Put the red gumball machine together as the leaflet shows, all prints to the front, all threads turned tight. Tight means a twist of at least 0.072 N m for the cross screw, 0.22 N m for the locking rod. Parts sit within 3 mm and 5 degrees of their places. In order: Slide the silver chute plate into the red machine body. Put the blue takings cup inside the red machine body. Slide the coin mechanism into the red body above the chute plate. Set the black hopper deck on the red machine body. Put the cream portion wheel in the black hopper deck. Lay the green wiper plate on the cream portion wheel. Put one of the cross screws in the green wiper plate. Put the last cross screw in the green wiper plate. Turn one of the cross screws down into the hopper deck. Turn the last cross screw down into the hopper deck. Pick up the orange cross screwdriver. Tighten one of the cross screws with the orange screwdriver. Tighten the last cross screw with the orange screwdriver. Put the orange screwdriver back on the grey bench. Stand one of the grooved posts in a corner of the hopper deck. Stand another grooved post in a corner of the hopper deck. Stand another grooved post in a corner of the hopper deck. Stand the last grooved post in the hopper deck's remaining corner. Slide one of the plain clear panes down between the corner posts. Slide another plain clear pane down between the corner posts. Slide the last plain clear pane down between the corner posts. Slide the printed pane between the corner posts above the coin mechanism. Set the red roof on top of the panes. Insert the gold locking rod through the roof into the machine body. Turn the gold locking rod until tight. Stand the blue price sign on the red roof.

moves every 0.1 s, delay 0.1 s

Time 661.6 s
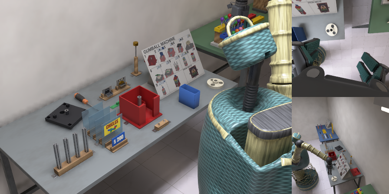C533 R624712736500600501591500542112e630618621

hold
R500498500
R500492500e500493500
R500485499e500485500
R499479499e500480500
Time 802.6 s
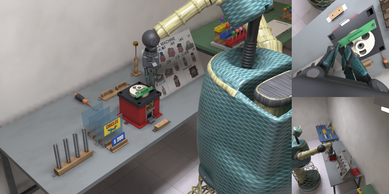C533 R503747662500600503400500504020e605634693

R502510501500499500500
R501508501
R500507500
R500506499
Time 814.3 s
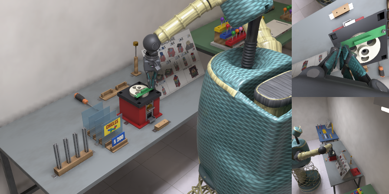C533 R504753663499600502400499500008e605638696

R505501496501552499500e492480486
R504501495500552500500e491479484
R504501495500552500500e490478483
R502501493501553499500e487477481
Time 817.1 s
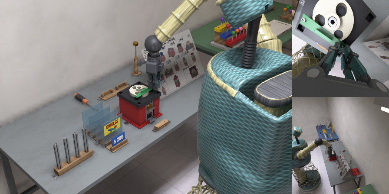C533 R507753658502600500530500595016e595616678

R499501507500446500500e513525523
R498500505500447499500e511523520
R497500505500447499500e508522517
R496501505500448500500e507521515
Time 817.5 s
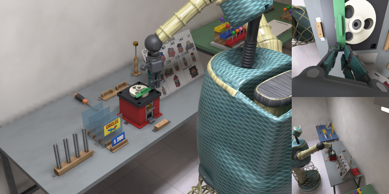C533 R507753661502600502449500586016e601627688

R495501503500448500500e506520514
R494500502500448500500e505520512
R493501501500449500500e503519511
R493501500500449500500e502519510
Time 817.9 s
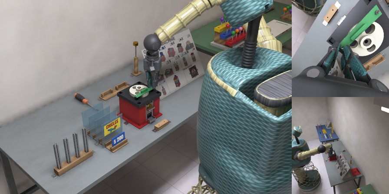C533 R505753663501600503403500523016e604636694

R494501498500448500500e502518509
R494501496500448500500e501518509
R495501495500448499500e500516508
R496502495500450499484e500516507
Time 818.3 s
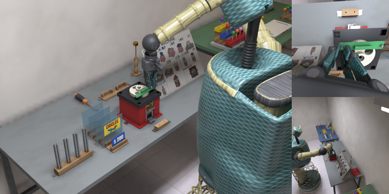C533 R502753662498600502421500439016e605646699

R498502497500468500500
hold
R501502500500498500500
hold
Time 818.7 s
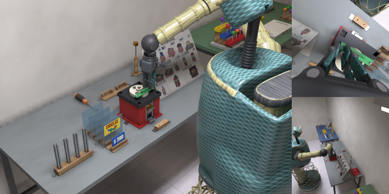C533 R501753661498600502449500414016e606649701

hold
hold
hold
R500501500500503500500
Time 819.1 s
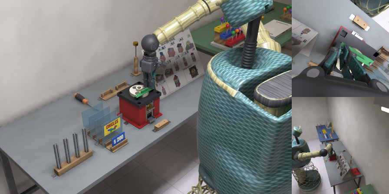C533 R501753661498600502450500413008e606649701

R502501502500521500500
R503501503500541500500e499488495
R505501503501551500500
R506501503501552500500e498484492
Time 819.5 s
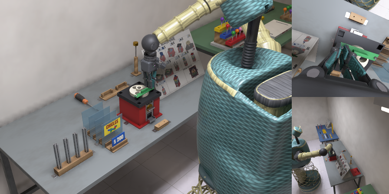C533 R501753662498600502426500433008e605646699

R506501501501552500500e498485492
R506501500500552500500e496483490
R506501499500552500500e495481489
R506501498501552500500e494481488
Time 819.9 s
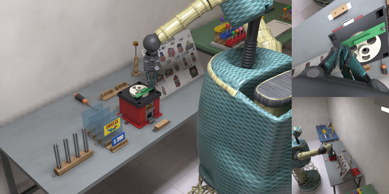C533 R504753663500600502400500506008e605639696

R506501497501552499500e493480487
R505501496500552499500e491480485
R504501495500552500500e490479484
R503501494500553500500e489478482
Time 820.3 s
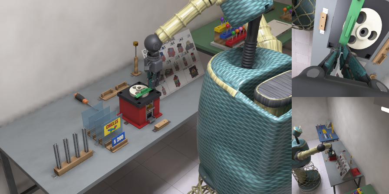C533 R507753661502600502435500576008e602630690

R502501493500554499500e486477479
R500501493500555499500e484477477
R499501493500556499500e482476474
R497501493500557500500e480475471
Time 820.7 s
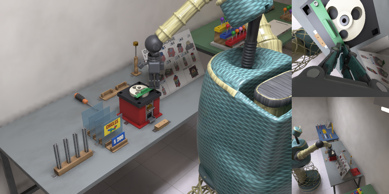C533 R507753659502600500512500599008e597620681

R496501494500557500500e478475468
R495501495500557499500e476476466
R494501496500556499500e476479465
R496501498500538500500e484487476
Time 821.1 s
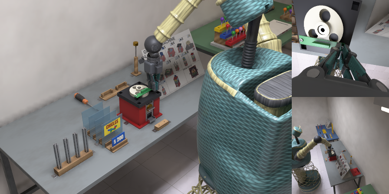C533 R506753656501600498584500555008e588609668

R498501499500514500500
hold
hold
R500501500500500499510
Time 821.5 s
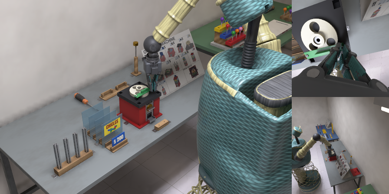C533 R505753656500600498597500524008e584605661

R500501500500500499508
hold
hold
R501501500500490500500
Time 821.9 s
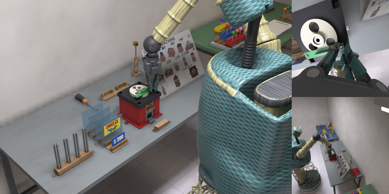C533 R505753656501600498597500523016e584605661

R503500501500467500500
R505500502499449500500e523522536
R505500505499443500500e525527540
R504500506500443500500e522528535
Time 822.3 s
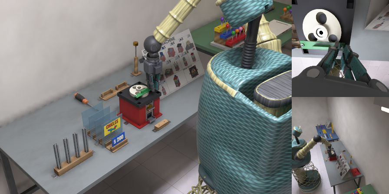C533 R506753656501600498579500562016e589609669

R503501506500443499500e519528531
R501500506500443499500e517527528
R500500507500444500500e514525524
R499501507500446500500e512523521
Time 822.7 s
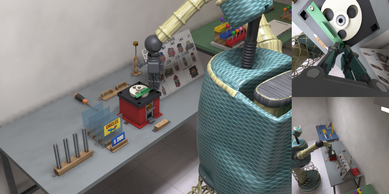C533 R507753659503600500502500600016e598622683

R497500505500447500500e509523518
R496500504500448499500e508522516
R495501504500448500500e506521514
R494500504500448500500e506519513
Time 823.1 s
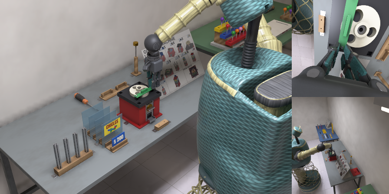C533 R506753662502600502429500570016e603632691

R494500502500448500500e504519511
R493501500500449500500e503519510
R493501499500449500500e502518510
R494501498500448500500e501517509
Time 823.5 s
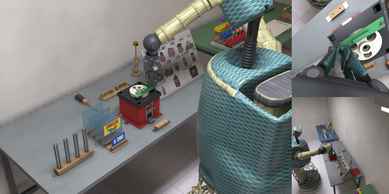C533 R504753663500600503400500498016e605640696

R495501497500448500500e502516508
R495502495500448499500e501517508
R496502496500455499484e499515506
R498502497500475500500
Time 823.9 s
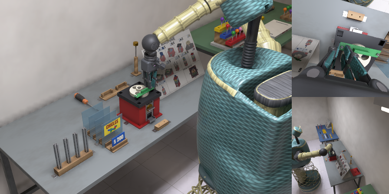C533 R501753662498600502432500427016e606648700

R500502499500492500500
hold
R501501500500507500500
R503501502500527500500e500492497
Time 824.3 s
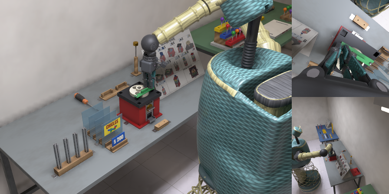C533 R501753661498600502450501413008e605650701

R505501503500545500500
R506501503500552500500e499485493
R506501502501553500500e498485492
R507501500501553500500e497483491
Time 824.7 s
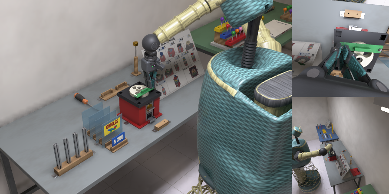C533 R502753663499600502411500453008e606645699

R506501499500553500500e495482490
R506501498500553499500e494481489
R505501496500553499500e492481487
R505501495500553500500e492480486
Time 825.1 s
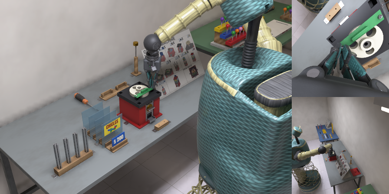C533 R505753663500600503405500531008e605637695

R504501494500553500500e492479485
R502501494500553500500e489479484
R501501493500554500500e488478482
R500501492500555499500e485477479
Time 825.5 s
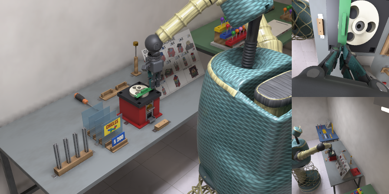C533 R507753661502600501456500590008e602628689

R499501492500556499500e484477477
R498501493500556500500e483476475
R496501494500557500500e481475472
R495501494500558499500e478475469
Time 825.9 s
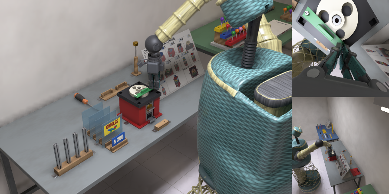C533 R507753658502600499537500593008e596618679

R494501496500558499500e477476466
R494501497500554500500e478479467
R496501499501533500500e486488479
R499501500500511500500e494496492
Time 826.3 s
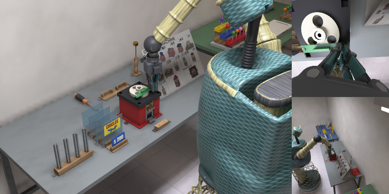C533 R505753656501600498594500533008e586607665

hold
R500501501500500500500
hold
R500501500500500500510
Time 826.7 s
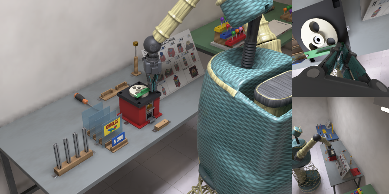C533 R505753655500600498597500524008e585606663

R500501500500500500508
hold
hold
hold
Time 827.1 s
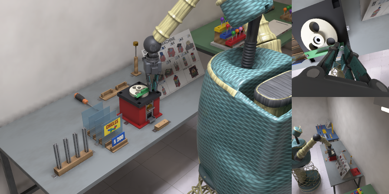C533 R505753655500600498597500523015e585606662

hold
R501501501500495500500
R503501502500475499500e511512519
R505500503500454499500
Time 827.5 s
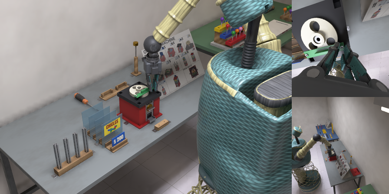C533 R505753656501600498595500531016e585606663

R506500504499444500500e523525536
R505500505499442500500e523528536
R503500506500444500500e519528531
R501500506500445500500e516526527
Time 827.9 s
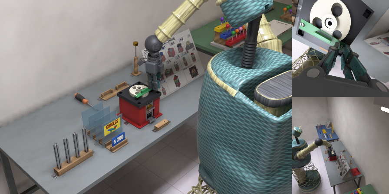C533 R507753658502600499541500591016e595616677

R500500506500446499500e513525523
R499501507500446500500e511524520
R498501506500446500500e510523518
R497501505500448500500e508522516
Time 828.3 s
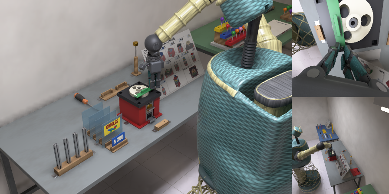C533 R507753661502600501460500592016e601627688

R495500504500448500500e506521514
R495500503500448500500e505520513
R494501502500448500500e504519512
R494501501500448500500e503518510
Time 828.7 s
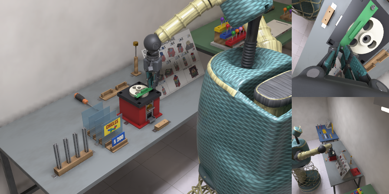C533 R505753662501600502406500535016e605636694

R493501500500449500500e502518509
R493501498500449500500e501517509
R494501497500448500500e501516508
R495501496500448500500e500517507
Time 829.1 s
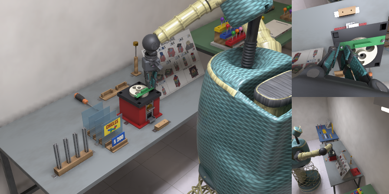C533 R502753662499600502409500458016e606644699

R496502495500450500484e501516507
R498502496500466500500e501511505
R500502498500486500500
hold
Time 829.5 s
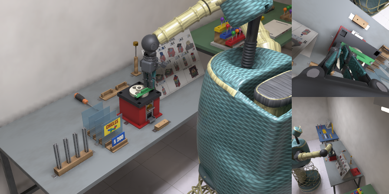C533 R501753661498600502449500414008e606650701

R500501500500502500500
R502501501500519500500
R503501503500540500500e499489495
R505501503500550500500
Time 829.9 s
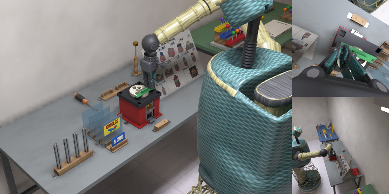C533 R501753662498600502434500425008e606649701

R506501503501552500500e498484492
R506501502501552499500e496484492
R506501500500552499500e496483491
R506501499500552500500e496482490
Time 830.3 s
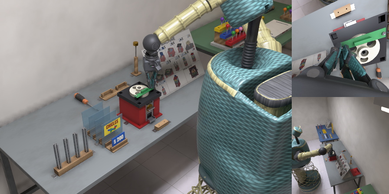C533 R504753663500600503400500495008e606643698

R506501498501552500500e495482489
R505501497501552499500e493481488
R504501496500552499500e492481487
R504501495500552500500e491479485
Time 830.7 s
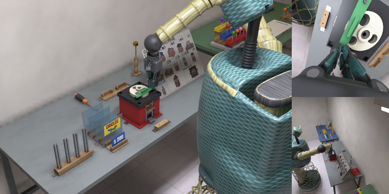C533 R506753662502600502426500568008e604635693

R503501494501553500500e489478483
R501501493500554499500e487478482
R500501493500554499500e485477479
R499501493500554499500e484476477
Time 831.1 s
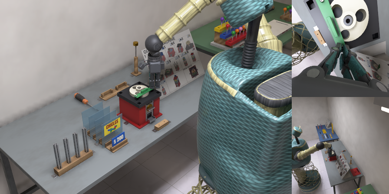C533 R508753659502600500499500600008e600625686

R497501494500555499500e482476474
R496501494500556499500e480476472
R495501495500557499500e478476469
R494501496500557500500e476476466
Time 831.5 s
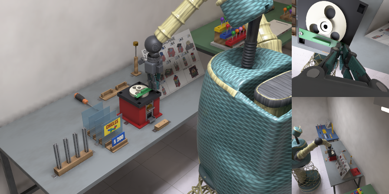C533 R506753656501600498574500567008e593614675

R495501498500543500500e482484474
R497501500500519499500e491494488
hold
R500501500500500500500
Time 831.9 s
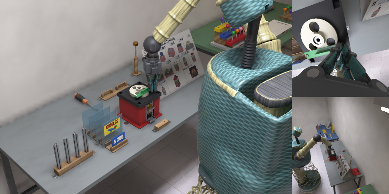C533 R505753656501600498597500523008e586607665

hold
R500501500500499500510
R500501500500499500508
hold
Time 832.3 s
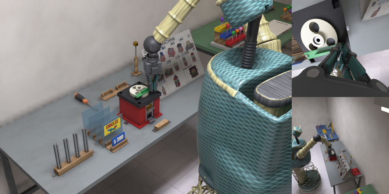C533 R505753656500600498597500523012e586607664

hold
hold
R501501500499484500500
R504500501499460500500e517518528
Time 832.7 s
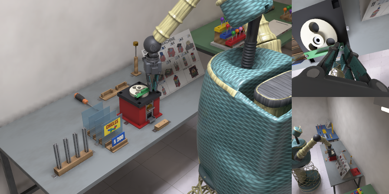C533 R505753656501600498597500526015e586607664

R506500503500446499500e522525536
R505500505500443499500e522527535
R503500505499443500500e519527530
R502501506499444500500e517526527
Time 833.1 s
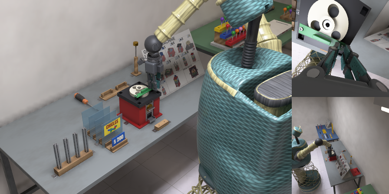C533 R507753657502600499549500587016e594616677

R501501507500446500500e515525524
R500500507500446500500e512524521
R498500506500446499500e510523518
R497501505500447500500e508522516
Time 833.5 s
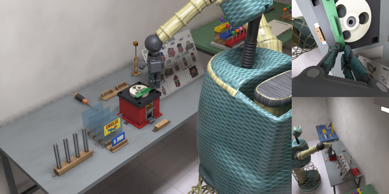C533 R507753660502600501468500595016e601627688

R496501504500448500500e506521514
R495500504500448500500e505520513
R494500503500448500500e505519512
R494501502500449500500e503518510
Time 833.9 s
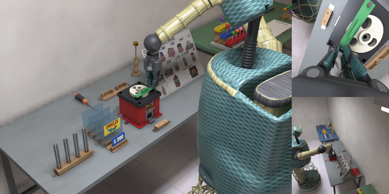C533 R505753662501600502409500542016e605636694

R493501500500449500500e502517509
R494501498500448500500e501516508
R494501498500448500500e501517508
R495501496500448500500e501517508
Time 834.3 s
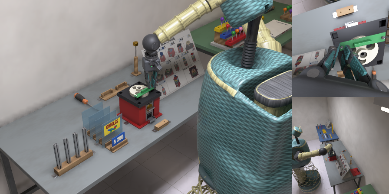C533 R503753662499600503406500465016e606644699

R495502495500448500500e500516507
R496502496500458500484e500513505
R499502498500479500500
hold
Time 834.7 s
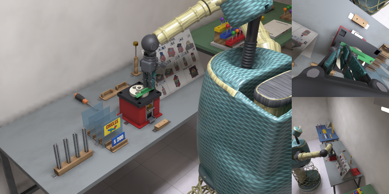C533 R501753661498600502448500414008e606650701

hold
R501501500500510500500
R503501502500531500500e499492497
R505501503500547500500
